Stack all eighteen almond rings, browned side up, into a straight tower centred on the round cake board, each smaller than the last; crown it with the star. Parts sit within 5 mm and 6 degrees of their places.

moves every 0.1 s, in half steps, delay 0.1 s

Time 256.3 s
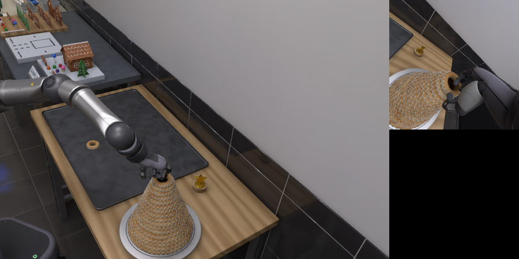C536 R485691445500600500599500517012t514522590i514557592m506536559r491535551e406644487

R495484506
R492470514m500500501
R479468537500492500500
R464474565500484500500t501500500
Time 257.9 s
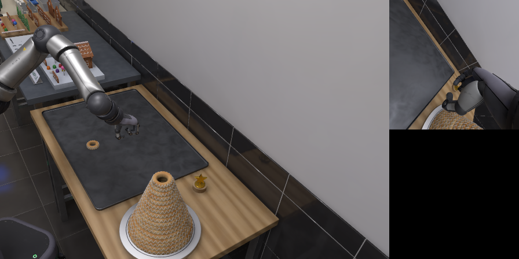C536 R454693496501600500575500567012t515522590i514557592m506536562r491534555e389621525

R415570596502460501500
R415574591500460500500
R415580587500460500500e485500524
R415584582500460500500
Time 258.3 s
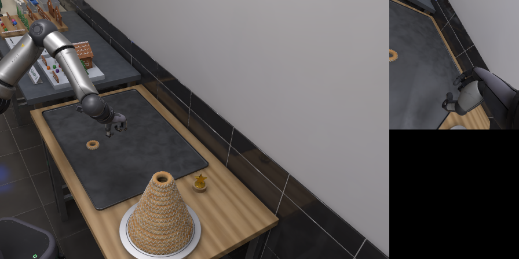C536 R441704512500600500558500581012t515522590i514557592m506536562r491534555e384620531

R416588580500458500500
R415590578500458500500
R417590577500460500500
R415590576500460500500
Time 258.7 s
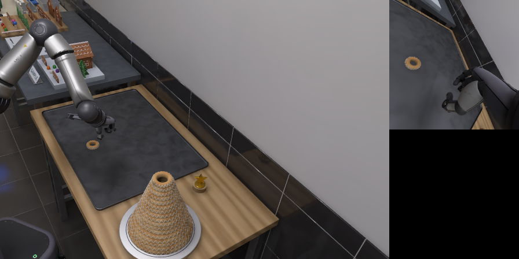C536 R428718525500600500539500592012t515522590i514557592m506536562r491534555e383621535

R418592575499460502500
R420594571501460503500
R434592560502464501500
R449586545502472501500
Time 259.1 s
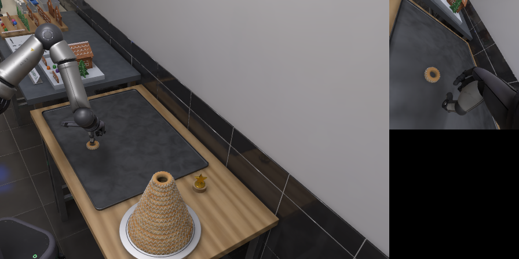C536 R415733537500600500517500599012t515522590i514557592m506536562r491534555e385627540

R468570527500482500500
R480554515500490500500
R490532507
R495516502
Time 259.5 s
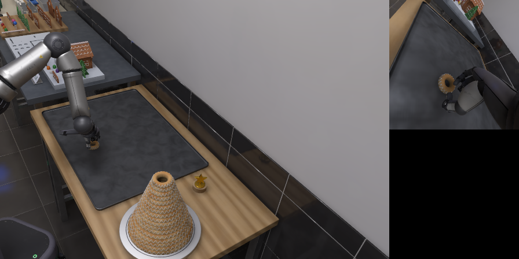C536 R409746543500600500505500600012t515522590i514557592m506536562r491534555e389636543

hold
hold
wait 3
R499498497
hold
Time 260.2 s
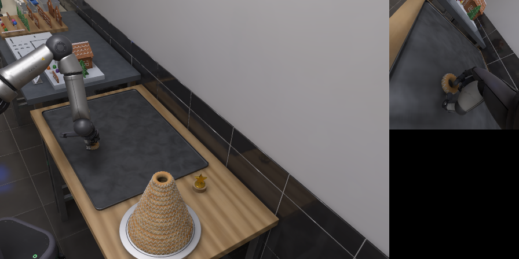C536 R409748543500600500504500600012t515522590i514557592m506536562r491534555e390638543

R499500497
hold
hold
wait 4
R497512501
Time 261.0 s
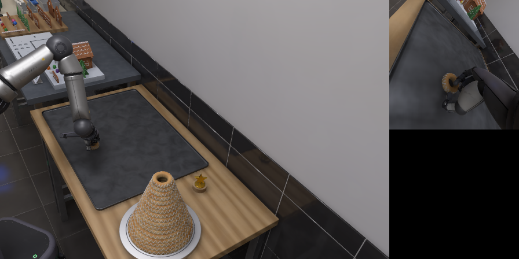C536 R409748542500600500504500600012t515522590i514557592m506536562r491534555e390638543

R498526504
R498530504
R498524504501500498500
R497514501
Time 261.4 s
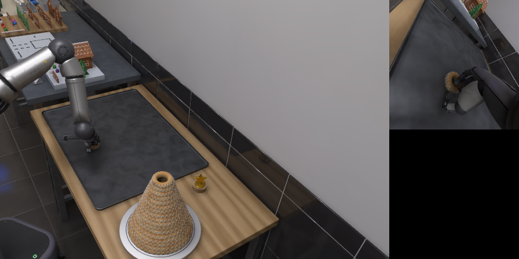C536 R409752543500600500504500600012t515522590i514557592m506536562r491534555e391640543

hold
hold
hold
Rt500504500i501496500
Rt500505500i501495500
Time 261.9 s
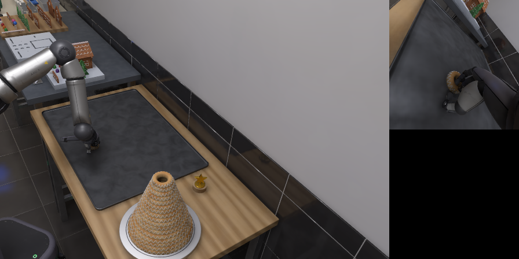C536 R409753543500600500504500600012t515522590i514557592m506536562r491534555e392642543

Ri500501500
Ri500502500
hold
Rt500501500
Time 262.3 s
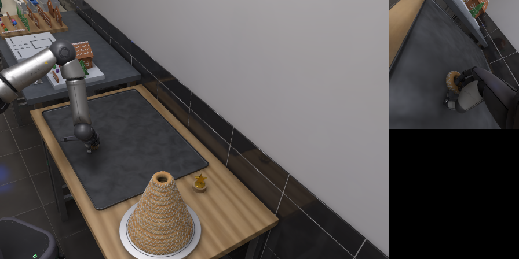C536 R409753543500600500504500600007t515527591i515556592m506536562r491534555e392642543

Rt500502500
hold
Rt500502500
hold
hold
Rt500502500
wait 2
Rt500501500
Rt500502500
hold
Rt500498499i500498499
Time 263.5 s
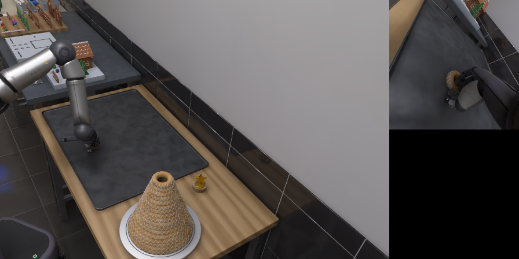C536 R409753543500600500504500600003t515531591i515557592m506536562r491534555e392642543

Rt500500498i500495498m500500499r500500499
Rt501503497i501493497m500500497r500500497
R498498499t501505497
R498488499m500500497
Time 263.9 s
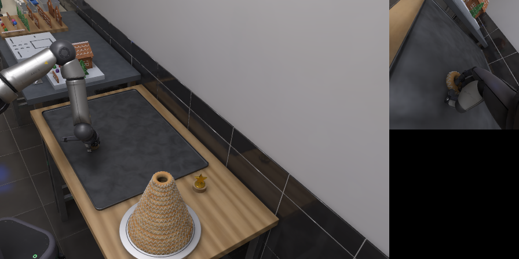C536 R409753543500600500504500600003t515530590i515555591m506536561r491534554e392642543

R500474500m500500497r500500498
R504450495500506500500t500505498r500500498
R511430490500514500500m500500497r500500498
R532412473500526500500t500504498r500500498
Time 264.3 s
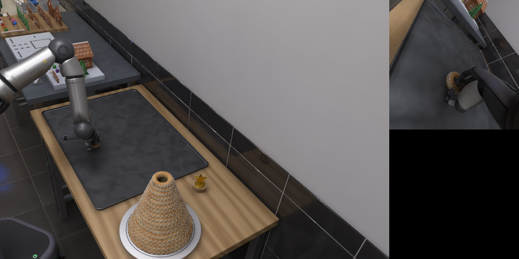C536 R409750543500600500505500600002t515531589i515555591m506536557r491534551e391639543

R552400458500536500500t499501499i500497499m500500498r500501498
R570396446500542500500t499501500i500498500m500501499
R578396439500544500500i500498499r500501499
R582396436500546500500t500502499i500497498
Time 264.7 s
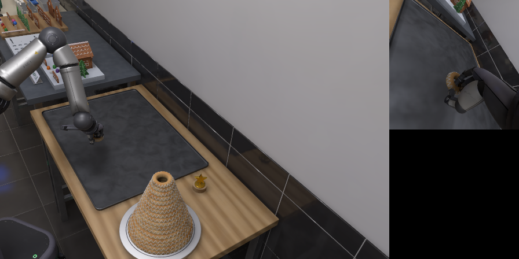C536 R416735537500600500521500598003t515530590i515555591m506537554r491535549e386628539

R582396434500546500500t501503498i501496498r500501499
R582396434500546500500t501504498m500500499
R583398432500546500500t500505498i501495498r500501499
R584400430500546500500
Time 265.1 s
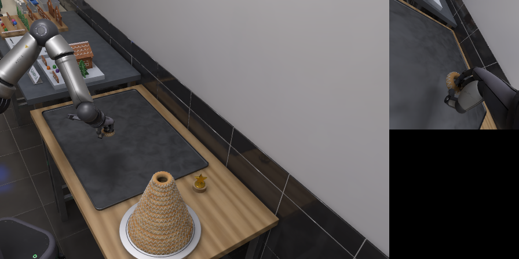C536 R429719527500600500545500590003t515530589i515555591m506537554r491536548e382621535

R585402429498546499500
R585406424498546499500t500505498i501494498m500501499
R583410419498548499500
R582418414500548500500i501494497
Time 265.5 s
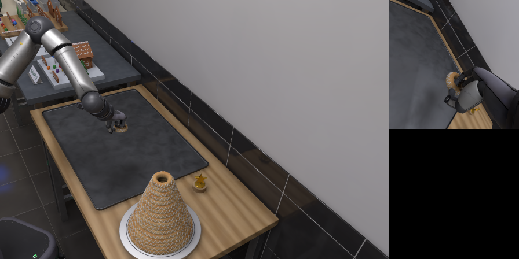C536 R443703516500600500566500576003t515530590i515555591m506538553r491536547e381618532

R581424407501548498500
R580432400501546498500
R579440393499546497500
R576452385498546499500
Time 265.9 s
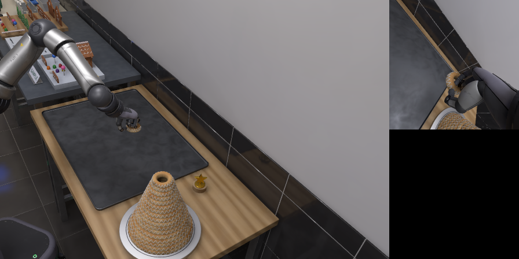C536 R457691501500600500583500556003t515530590i515554591m506538553r491536547e385619528

R573462382498546499500
R569474375500546500500
R566484372500546500500
R561492370501546498500
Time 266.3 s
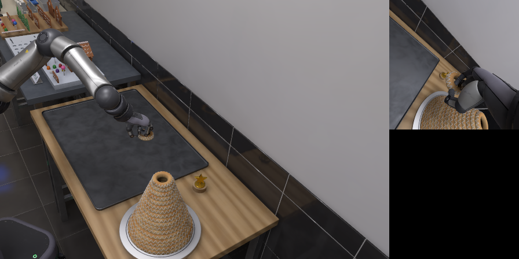C536 R469684483500600500594500533003t515530590i515554591m506538553r491536547e394624520

R557498372499544497500
R553500381499542497500
R549502391498538499500
R543504405498534499500
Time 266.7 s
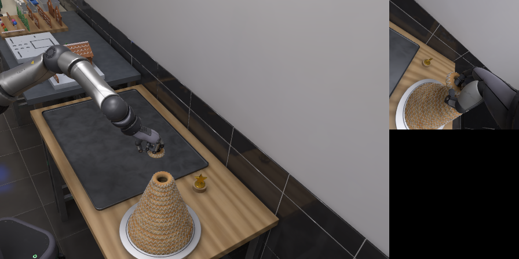C536 R479684462500600500600500509003t515530590i515554591m506538553r491536547e402632508

R534506419498528499500
R524516443498520499500
R513524462
R504526482
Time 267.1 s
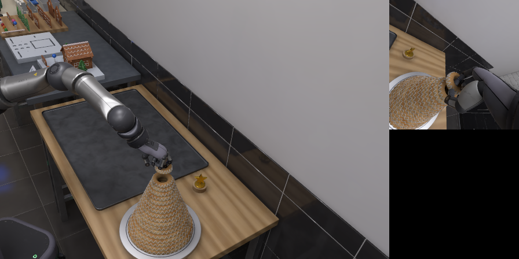C536 R485685448499600500600501493003t515530590i515554591m506538553r491536547e406640497

R499522493
R496514500
hold
hold
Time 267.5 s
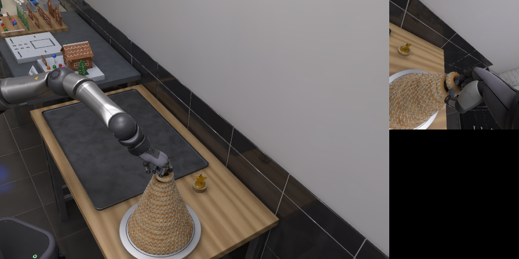C536 R486689446500600499600500491003t515530590i515554591m506538553r491536547e407643495

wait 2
R499498502
hold
R495504502
R489508504e497492501
R491508505
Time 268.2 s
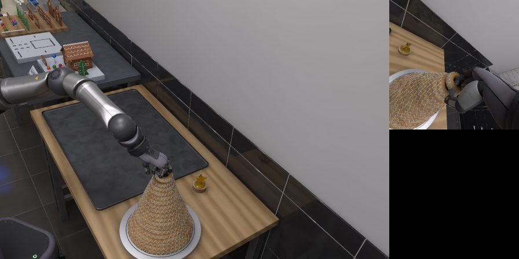C536 R486690446500600499600500491003t515530590i515554591m506538553r491536547e407643495

R493504506
hold
hold
hold
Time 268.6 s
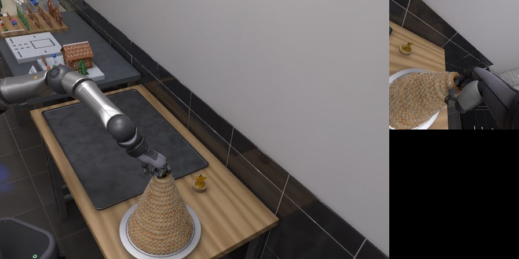C536 R485691446500600499600500491003t515530590i515554591m506538553r491536547e407641496

hold
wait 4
Rt500503499i501497499
R499502502t499500500i500499500
R499498502t500498500i500502500
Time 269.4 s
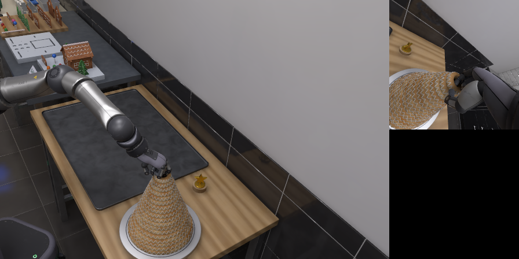C536 R485691446500600499600500491003t515530590i515554591m506538553r491536547e407641496

R498492504
R497478503
R497468501t500499500
R497470501t500496500i500499500m500499504r500499503
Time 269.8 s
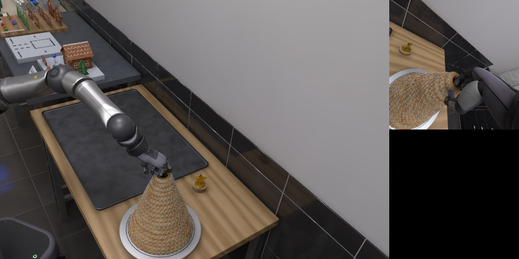C536 R485689446500600499600500491006t515528590i515556591m506538553r491536547e407641496

Rm500498506r500498505
Rm500498506r500498506
Rt500498500m500500505
Rm500500504r500500503
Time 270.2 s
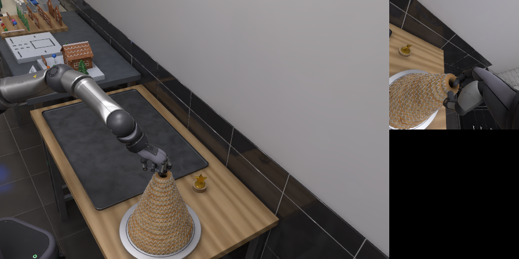C536 R485687446500600499600500491008t515525590i515555591m506536559r491534553e406640496

Rr500500502
B499499500
B496494500
B489485500
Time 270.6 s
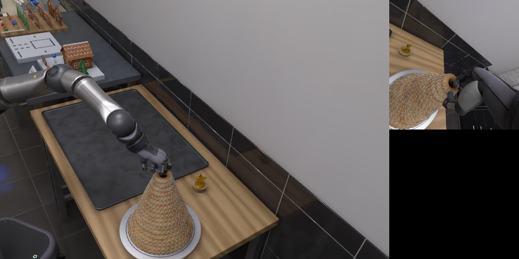C536 R485686446500600499600500491009t515524590i515555591m506536562r491534555e406640496

B481474500
B474464500
B469456500
B466452500
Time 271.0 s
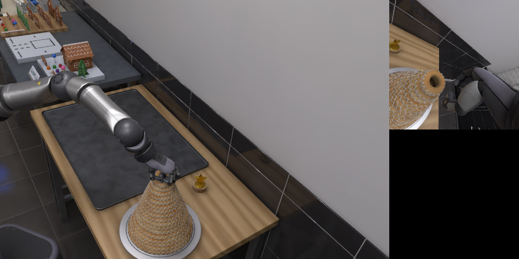C536 R494687434500600499600500491009t515524590i515555591m506536562r491534555e413641485

B464450500
B464450500
B465452499
B469457499
